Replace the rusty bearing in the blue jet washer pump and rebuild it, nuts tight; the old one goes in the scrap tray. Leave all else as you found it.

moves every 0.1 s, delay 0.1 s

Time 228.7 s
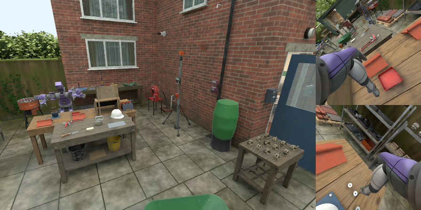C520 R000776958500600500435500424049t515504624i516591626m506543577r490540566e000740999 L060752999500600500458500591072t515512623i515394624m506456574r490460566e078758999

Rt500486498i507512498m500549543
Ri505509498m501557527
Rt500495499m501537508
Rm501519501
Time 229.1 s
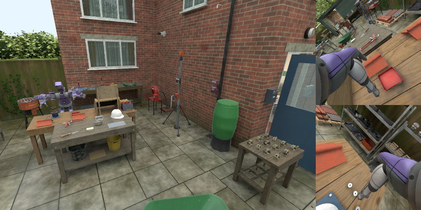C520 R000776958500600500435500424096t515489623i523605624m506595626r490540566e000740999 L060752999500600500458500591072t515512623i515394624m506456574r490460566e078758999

Ri501500500
hold
R501500501t500503501i500494501m500497500
R508499505500502500500t500508501i500489501m500491499e506493499
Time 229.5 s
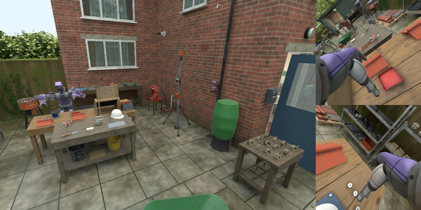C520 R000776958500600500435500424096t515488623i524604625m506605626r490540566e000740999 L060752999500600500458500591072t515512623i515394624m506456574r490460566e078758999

R517498511500504500500t500511502i500486501m500489500e515483498
R528496518500507501500t500512501i500489500m500488500e527475497
R536495525500509501500t500510500i500495500m500495500e537472497
R540495527500510500500t500502500i500497500m500495500e542470500
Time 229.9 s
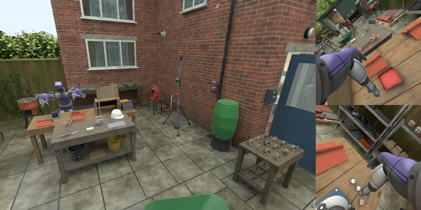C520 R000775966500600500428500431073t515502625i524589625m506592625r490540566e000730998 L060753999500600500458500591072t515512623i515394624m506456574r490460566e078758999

R541495528500510500500t500502500i500499500m500496500e545473502
R540498527500510500500i500498500m500498500e545479504
R535501524500509500500t500507500i500497500m500498500r500501498e541481507
R524506516500506500500t500502500i501500500r500501500e529483508
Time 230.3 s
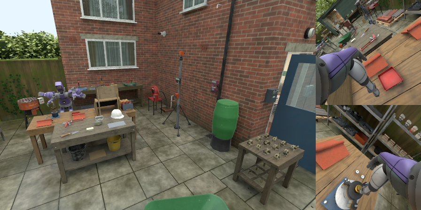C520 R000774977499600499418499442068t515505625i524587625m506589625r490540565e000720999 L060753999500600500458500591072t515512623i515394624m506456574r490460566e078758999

R512509508i500499500m500497500e516489506
R504507503501501500500i500502500m500499500r500500501e506495503
hold
Ri500501500m500501500
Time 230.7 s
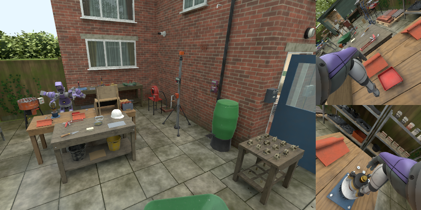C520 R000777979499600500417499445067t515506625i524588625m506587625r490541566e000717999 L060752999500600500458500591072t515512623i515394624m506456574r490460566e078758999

hold
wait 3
R500507500
R500514500
R500520499
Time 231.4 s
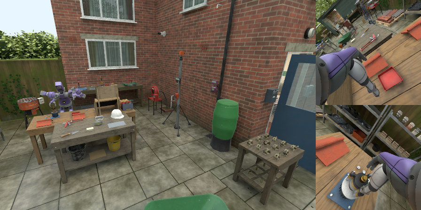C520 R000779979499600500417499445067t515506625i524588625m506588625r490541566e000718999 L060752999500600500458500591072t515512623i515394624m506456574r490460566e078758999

R500521499
R500519500
R500515501i500498500m500497500
R500508500t500506500i500492500m500492500
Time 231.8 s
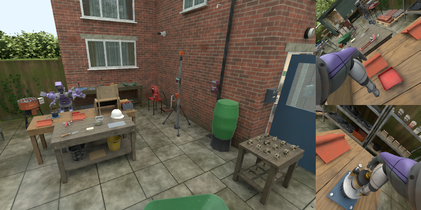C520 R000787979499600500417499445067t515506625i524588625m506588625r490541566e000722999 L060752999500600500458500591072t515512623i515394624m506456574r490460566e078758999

Rt500509500i500488500m500488500
Rt500509500i500488500m500488500
R500500500500499500500t500509500i500495500m500495500
Rt500501499i500499499m500498499
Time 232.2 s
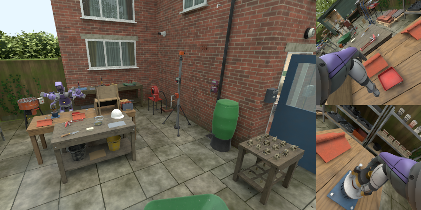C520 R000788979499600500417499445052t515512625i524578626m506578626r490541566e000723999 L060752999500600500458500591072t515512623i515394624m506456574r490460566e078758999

R501500501t500509499i499496499m500495498r500500498
Rt501517497i499491498m500491497r500500497
Rt501518498i499490499m500490498
R500498500t501520497i499487499m500487497r500500497
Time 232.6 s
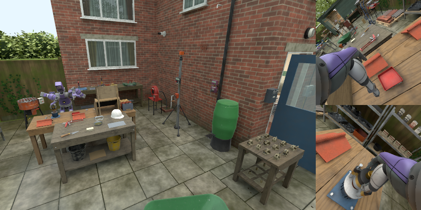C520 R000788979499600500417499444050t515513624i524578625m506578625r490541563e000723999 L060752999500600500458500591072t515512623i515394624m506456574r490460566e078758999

R500489500r500500497
R501480500
R501476501r500500497
R501477501e498487506
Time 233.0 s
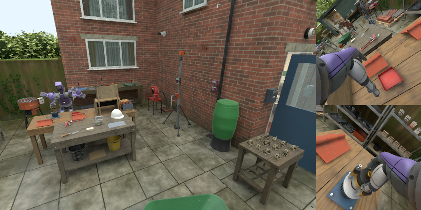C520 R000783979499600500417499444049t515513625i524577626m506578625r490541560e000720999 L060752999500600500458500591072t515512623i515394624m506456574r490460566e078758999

R501485500
Rr500501498
R499499500
hold
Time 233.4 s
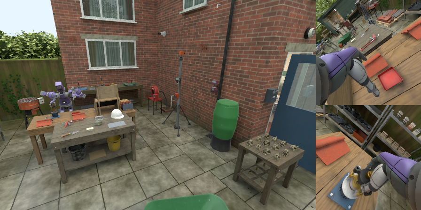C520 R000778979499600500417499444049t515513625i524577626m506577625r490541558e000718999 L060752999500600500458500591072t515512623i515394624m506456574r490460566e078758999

R498498499t501521497m500489497r500501499
R493496497
R483493495
R468494490
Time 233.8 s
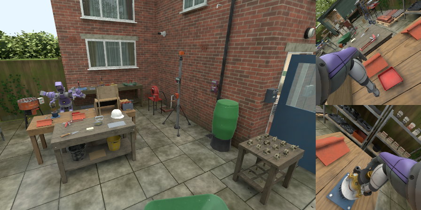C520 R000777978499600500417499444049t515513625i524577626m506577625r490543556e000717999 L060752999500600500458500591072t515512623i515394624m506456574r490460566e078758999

R455498486499499499500
R450506484e451505503
R451514485500499500500e454509504
R457524487500499500500e460515503
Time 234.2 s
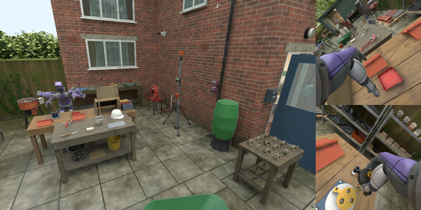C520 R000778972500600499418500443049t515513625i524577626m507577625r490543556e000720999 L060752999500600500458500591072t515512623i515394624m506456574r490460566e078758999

R462533488499499500500e466520502
R464539489e470522502
R467542490500499500500e474524502
R469542490e476524503
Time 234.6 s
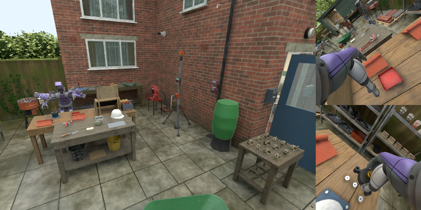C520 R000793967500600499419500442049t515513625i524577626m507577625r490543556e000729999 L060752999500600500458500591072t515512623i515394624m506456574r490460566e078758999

R468544490499499500500e474531504
R469542491499499500500
R469541491499499500500
R470541491499499500500e481526507
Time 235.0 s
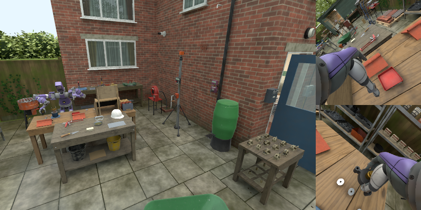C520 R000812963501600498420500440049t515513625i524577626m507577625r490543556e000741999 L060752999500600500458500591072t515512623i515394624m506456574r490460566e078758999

R472539491499499500500e483527509
R477534493e487522507
R485525495e493514504
R493517497
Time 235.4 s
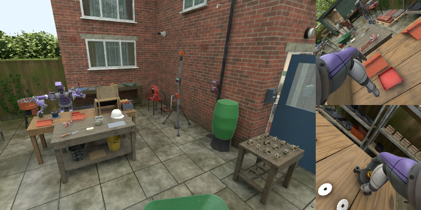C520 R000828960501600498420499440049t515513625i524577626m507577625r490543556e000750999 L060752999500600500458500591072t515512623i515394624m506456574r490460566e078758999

R497514500500499500500
R500507500
R500502500
hold
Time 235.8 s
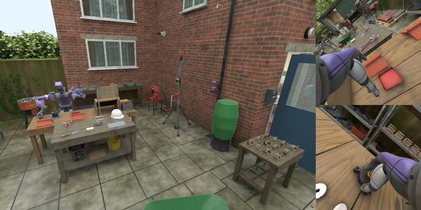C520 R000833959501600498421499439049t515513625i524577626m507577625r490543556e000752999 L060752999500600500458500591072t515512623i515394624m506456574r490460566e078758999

hold
Rt500511499i499494499m500494499
Rt500499500i500499500m500499500
Ri500501500m500501500
R500498500t500499500i500502500m500502500
R500490500t500499500i500503500m500503500
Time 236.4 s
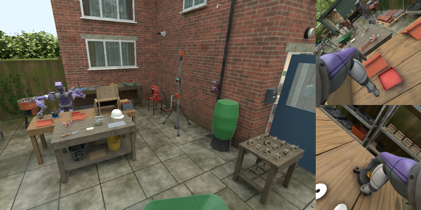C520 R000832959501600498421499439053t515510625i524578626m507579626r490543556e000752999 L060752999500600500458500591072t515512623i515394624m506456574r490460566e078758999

R501479500t500498500i500503500m500503500
R504465502t500493500i500509500m500509500r500499504
R509456503t500499500i500504500m500504500r500498506
R520455506500501500500t500497500i499507500m500506500r500498506e507483497
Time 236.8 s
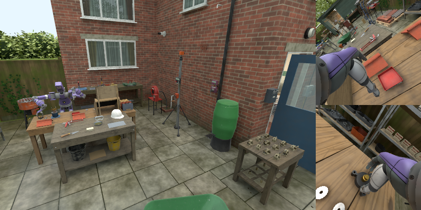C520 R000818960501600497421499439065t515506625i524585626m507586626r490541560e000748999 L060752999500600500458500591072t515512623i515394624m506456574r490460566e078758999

R530459509500501501500r500499505e518482489
R535460510500501502500r500500504e524481486
R535462511r500500503e525481487
R535461511500502501500e527479488
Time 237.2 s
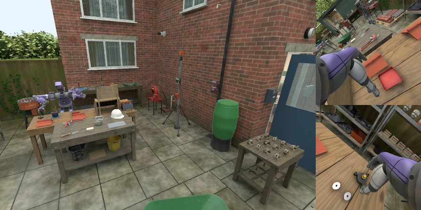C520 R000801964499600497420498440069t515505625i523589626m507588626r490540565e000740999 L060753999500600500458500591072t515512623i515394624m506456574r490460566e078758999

R535461510e530474490
R534462510501501501500e532470493
R535461511501501501500e534471495
R536465511500502501500e536472497
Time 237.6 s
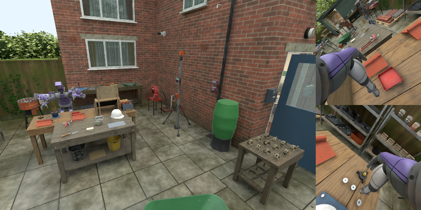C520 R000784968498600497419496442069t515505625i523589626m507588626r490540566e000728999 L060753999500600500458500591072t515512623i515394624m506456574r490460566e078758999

R539470511e539473499
R544482513500501501500e545478499
R548493515500501501500e551480501
R548499515500501501500e551485503
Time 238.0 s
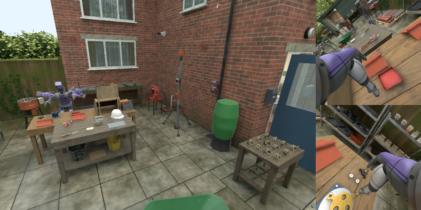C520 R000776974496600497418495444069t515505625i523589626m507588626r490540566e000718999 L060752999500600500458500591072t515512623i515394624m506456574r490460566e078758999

R545501514500501501500e547493503
R531507510e534497503
R516510504e519494505
R505508501
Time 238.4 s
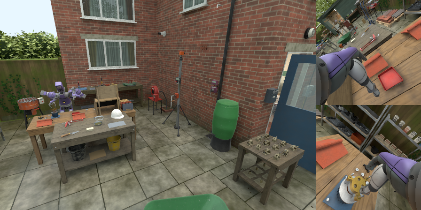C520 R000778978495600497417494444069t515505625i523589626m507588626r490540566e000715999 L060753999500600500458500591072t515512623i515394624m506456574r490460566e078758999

hold
hold
hold
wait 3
R500508500
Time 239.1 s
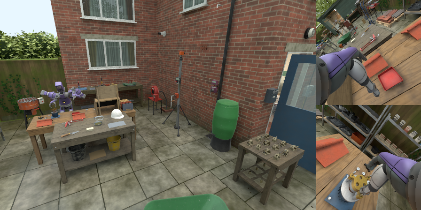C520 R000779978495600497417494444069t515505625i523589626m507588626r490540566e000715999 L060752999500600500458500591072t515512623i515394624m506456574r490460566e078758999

R500516500
R500525500
R500528500
R500525500
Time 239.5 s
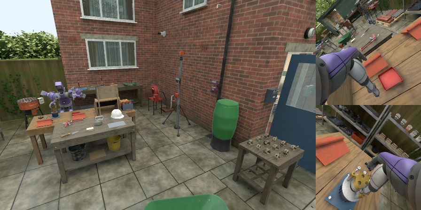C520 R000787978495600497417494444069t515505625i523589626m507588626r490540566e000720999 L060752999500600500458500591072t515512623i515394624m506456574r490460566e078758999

R500518501t500502500m500497500
R500509500t500507500i500494500m500492500
R500503500t500511500i500490500m500488500
Rt500510500m500488500
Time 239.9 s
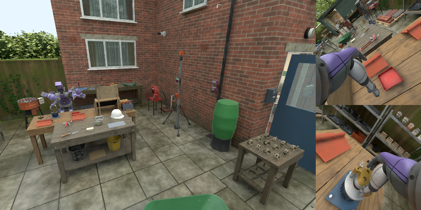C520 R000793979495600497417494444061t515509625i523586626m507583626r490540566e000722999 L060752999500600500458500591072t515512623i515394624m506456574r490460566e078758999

Rt500510500i500490500m500488500
Rt500510500i500488500m500494500
Rt500503499i500498499m500498498
Rt500511498i499496499m499494497r500500498
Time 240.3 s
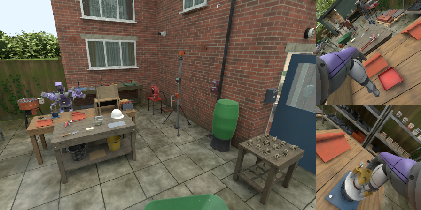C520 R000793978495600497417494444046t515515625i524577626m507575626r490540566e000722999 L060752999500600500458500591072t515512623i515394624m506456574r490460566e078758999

Rt501520496i499492498m499490496r500500497
Rt501522496i499490499m499489497
Rt502523495i499487498m500486497r500500497
Rt502523495r500500497
hold
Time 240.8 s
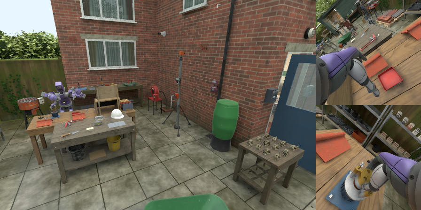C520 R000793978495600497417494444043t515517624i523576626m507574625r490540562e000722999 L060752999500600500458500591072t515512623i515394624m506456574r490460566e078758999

R500499501m499487496r500500497
hold
Rr500501497
hold
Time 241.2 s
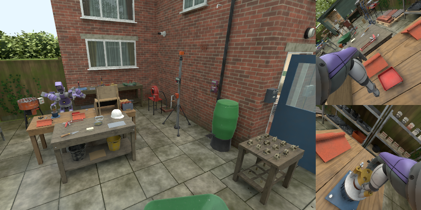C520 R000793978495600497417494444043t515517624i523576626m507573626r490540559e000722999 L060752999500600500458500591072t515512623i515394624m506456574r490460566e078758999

hold
R500490501r500501499e500493503
R500480501500500500500e498488505
R499468501e495483507
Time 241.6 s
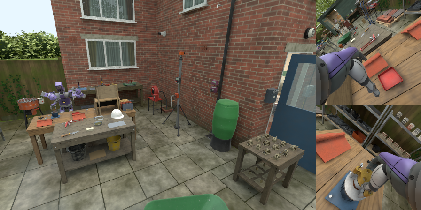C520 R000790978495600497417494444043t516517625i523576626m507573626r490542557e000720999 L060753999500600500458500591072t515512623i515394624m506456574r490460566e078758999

R499460501r500501499e494482508
R500455501e494481509
R500458501e496482510
R500465500e497486508
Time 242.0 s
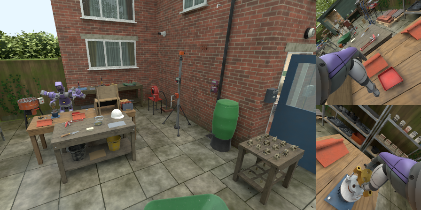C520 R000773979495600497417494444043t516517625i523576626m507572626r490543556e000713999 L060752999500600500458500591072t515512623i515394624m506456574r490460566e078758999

R500477500e499492505
R500487500e500495503
Re500497502
R500498500
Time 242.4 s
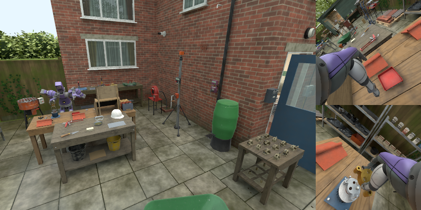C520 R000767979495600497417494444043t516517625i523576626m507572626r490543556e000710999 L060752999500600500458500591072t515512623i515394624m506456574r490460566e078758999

hold
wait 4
R501499500
hold
hold
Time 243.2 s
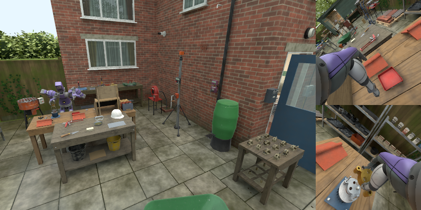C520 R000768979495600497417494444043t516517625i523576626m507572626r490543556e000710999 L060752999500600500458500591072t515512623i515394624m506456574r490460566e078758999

hold
R492495498500499500500 L490502496t500495501i500505501e499497496
R482494494 L479505491t500489502i500510502e498492493
R468495489500498500500 L465508485500501499500t500488501i500512501e497486489
R458497485500497500500 L456511481500501498500t500487500i500513500e494482482
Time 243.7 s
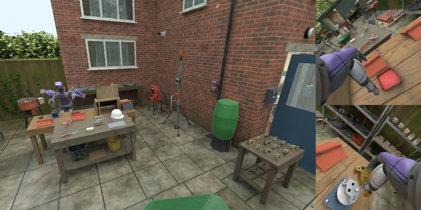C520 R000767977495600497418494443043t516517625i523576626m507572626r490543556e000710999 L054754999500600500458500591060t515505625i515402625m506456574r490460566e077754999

R452499483500497500500 L451512478501501499500t500490500i500511500e491479476
R451499483500497500500t500524495i500489498 L451512478501501499500t500489500i500512500e488475474
R452499483500497500500 L452513479t500487500i500513500e486474474
R453499483500496500500e453516506 L452512479500501499500t500489500i500512500e482474473
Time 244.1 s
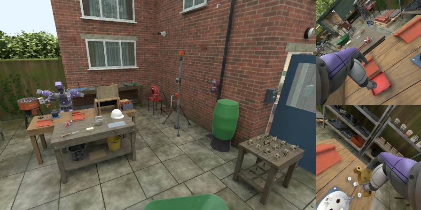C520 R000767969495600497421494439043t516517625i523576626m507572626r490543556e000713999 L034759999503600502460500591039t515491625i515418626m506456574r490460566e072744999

R452499483500496500500e454523506 L451512478t500490500i500512500e478473470
R451499482500497500500e456527507 L451512478500501499500t500491500i500511500e473481466
R452498482500497500500e460527509 L452512478500501499500t500491500i500505500e469490464
R452499483500497500500e462529511 L452513478500501499500t500498500e466489466
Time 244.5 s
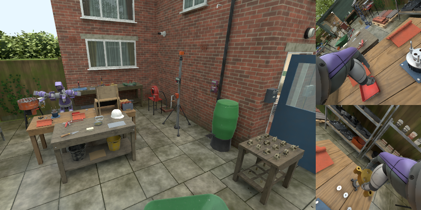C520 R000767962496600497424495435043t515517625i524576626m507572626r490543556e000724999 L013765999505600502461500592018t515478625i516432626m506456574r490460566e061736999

R453499483499497501500e466526513 L451512479500501499500t501489497i501513496m500500499r500500499e463488469
R454499484499497501500e471525514 L450512479500501499500t500498500i500503500m500500501r500501500e459492467
R465498488500498500500 L452512479500501499500t500494499i500505499m500500501r499500500
R477498492500499500500 L453513478500501499500t501483495i502514495m500500498r500500498
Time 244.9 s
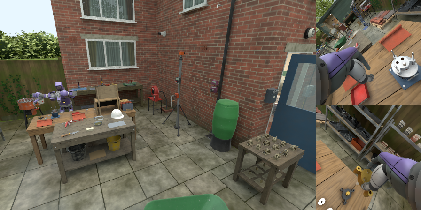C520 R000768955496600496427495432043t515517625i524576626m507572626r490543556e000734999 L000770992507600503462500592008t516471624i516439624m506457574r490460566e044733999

R490498496 L454513479500501499500t500499500i499500500m500499500r500499500
R497498499 L459512482500501499500t499505501i499493502m500500501r500500501
L471513488t499510503e473503489
L484514494e485499495
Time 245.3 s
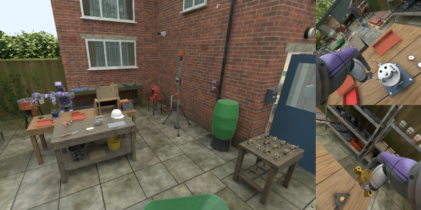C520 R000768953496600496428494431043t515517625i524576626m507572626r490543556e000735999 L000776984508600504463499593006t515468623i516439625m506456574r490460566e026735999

L496508498e495497499
hold
hold
hold
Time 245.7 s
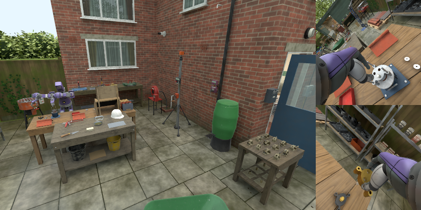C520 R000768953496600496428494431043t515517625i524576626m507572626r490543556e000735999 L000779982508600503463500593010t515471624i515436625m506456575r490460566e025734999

Rt502524495
hold
hold
hold
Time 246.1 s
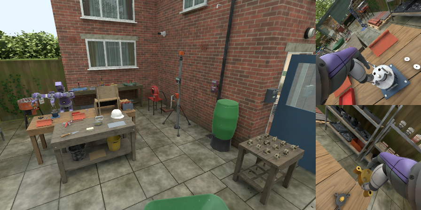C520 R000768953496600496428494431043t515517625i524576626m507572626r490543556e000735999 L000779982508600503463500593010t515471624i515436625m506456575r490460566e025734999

hold
L500511501
L500522501
L500529500
L500530500
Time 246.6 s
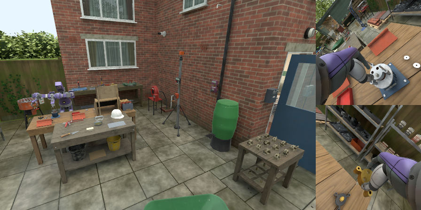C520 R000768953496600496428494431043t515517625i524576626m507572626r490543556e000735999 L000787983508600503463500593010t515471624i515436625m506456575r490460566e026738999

L500525501
L500518501t500496500i500502500
L500509500t500494500i500504500
hold
